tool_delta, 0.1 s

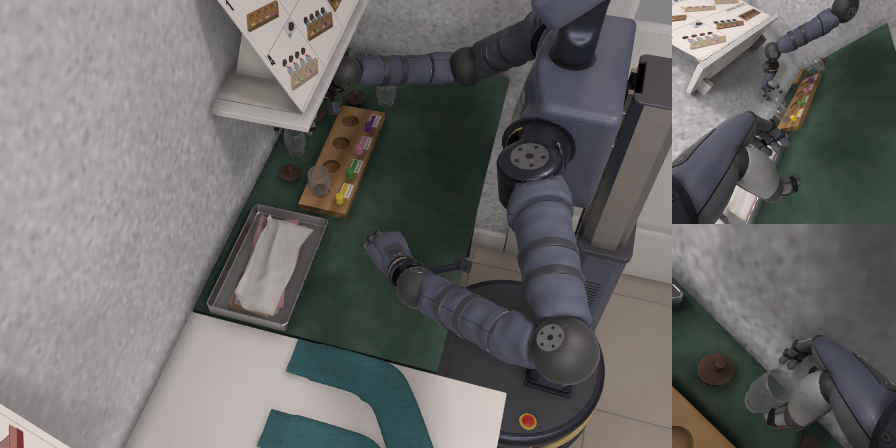R -169 1291 1313, -18 98 1, -98 -18 5, 63, tips 15 7 124, 24 85 126, 6 86 125, -10 41 66, -21 39 60. L 54 1216 848, -11 94 33, 29 35 -89, 40, tips 15 -19 124, 21 -74 125, 4 -74 126, -13 -75 122, -28 -77 110. Base. Camera 1372, -4 79 61, 100 5 0

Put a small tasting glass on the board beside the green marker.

R500498511500500500501t500500500i500500500m500501500r500500500l500500500 L500500500500500500499t500499500m500500500l500500500
